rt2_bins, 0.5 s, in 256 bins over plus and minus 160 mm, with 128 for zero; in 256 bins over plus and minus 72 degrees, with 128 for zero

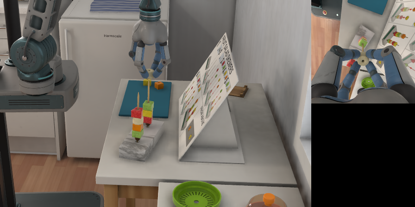R 418 -272 229, 0 0 -100, 81 -58 0, 26, tips 0 -22 157, 23 0 157, 0 22 158, -22 0 157. Base. Camera 337 -1705 810, 6 90 -43, 100 -6 2

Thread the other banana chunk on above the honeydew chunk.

0 128 132 104 128 128 128 238 128 128 128 128 128 128 128 128 128 128 128 128 128 128 128
